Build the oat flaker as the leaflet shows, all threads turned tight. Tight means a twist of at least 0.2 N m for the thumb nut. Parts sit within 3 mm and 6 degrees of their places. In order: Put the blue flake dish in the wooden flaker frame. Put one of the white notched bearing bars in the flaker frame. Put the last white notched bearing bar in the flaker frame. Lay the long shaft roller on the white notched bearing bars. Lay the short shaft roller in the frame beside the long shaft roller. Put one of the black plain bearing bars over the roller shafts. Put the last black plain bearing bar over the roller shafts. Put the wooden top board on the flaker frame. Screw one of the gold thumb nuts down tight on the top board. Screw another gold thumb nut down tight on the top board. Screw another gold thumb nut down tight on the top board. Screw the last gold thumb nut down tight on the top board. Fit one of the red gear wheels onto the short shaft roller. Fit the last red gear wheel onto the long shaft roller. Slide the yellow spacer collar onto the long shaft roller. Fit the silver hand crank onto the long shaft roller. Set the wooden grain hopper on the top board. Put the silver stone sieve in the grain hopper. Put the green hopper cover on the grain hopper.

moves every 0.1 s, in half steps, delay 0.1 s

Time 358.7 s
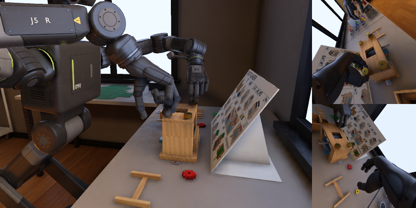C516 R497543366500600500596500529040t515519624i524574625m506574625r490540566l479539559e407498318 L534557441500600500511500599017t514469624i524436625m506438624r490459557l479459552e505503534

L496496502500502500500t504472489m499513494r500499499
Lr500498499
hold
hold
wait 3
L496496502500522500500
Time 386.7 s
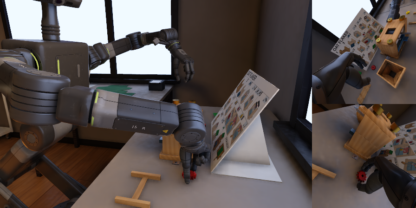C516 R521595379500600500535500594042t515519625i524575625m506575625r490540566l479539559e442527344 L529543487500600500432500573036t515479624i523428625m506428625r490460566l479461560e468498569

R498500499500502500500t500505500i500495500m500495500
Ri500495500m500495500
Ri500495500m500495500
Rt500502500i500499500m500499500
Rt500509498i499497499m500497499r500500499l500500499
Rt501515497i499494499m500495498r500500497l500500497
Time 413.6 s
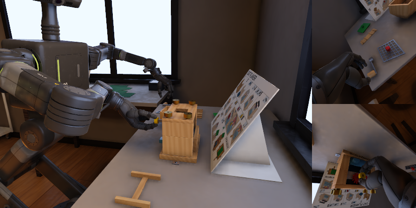C516 R496571426597500474510593535016t515532624i525562625m506563625r490543556l478542551e450538357 L512582563500600501410500543036t515479624i524428626m506428625r490459566l479461560e419512592

hold
hold
R505498496
R512498494
R517498493
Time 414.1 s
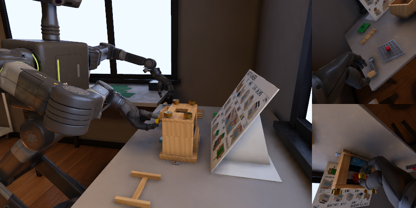C516 R497571426597500474510593535016t515532624i525562625m506563625r490543556l478542551e450538357 L512582563500600501410500543036t515479624i524428626m506428625r490459566l479461560e419512592

R520500492e503488499
R519500494
R516500494
R511498495
R508498496
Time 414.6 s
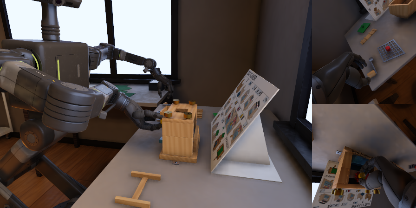C516 R502571425597500474510593535016t515532624i525562625m506563625r490543556l478542551e450536356 L512582563500600501410500543036t515479624i524428626m506428625r490459566l479461560e419512592

hold
hold
hold
Rt501513497i498492498m500494498
Rt500504499i499497499m500498499
Rt500499500i500501500m500501500
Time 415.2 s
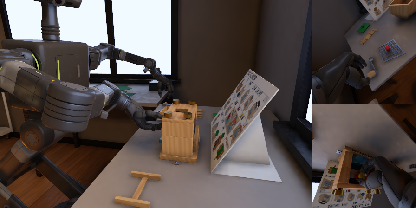C516 R502571424597500474510593535017t515531625i524562626m506563625r490543556l478542551e450535356 L512582563500600501410500543036t515479624i524428626m506428625r490459566l479461560e419512592

hold
Rt500499500i500502500m500502500
Rt500498500i500502500m500503500
Rt500496500i500504500m500505500
Rm500503500
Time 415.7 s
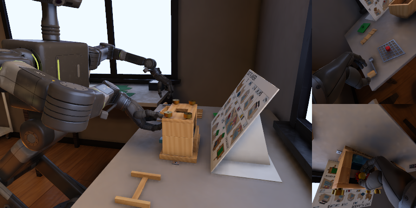C516 R502571424597500474510593535024t515528625i525565626m506568625r490543556l478542551e450535356 L512582563500600501410500543036t515479624i524428626m506428625r490459566l479461560e419512592

Ri500503500m500501500r500499502l500500502
Rm500499500r500498506l500499504
R496500499i499500500r500499504l501497504 L499500497
R481500504r500499503l501498505 L498508499
R463500508r500498504l500500503 L498518499498500499500
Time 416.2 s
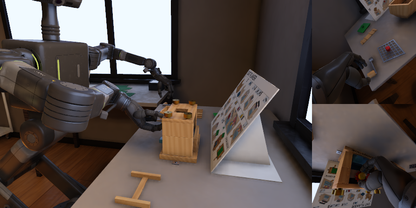C516 R501571425597500474510593535027t515526625i524568626m506568625r490541561l479539556e450536356 L512583563500600501410500543036t515479624i524428626m506428625r490459566l479461560e419512592

R453498511l500500503 L500528500
R454498510r500499503 L501536498
R471498507r500500502l501499502 L499538497
R490500500500502500500 L498532499
Rr500501501 L498522499
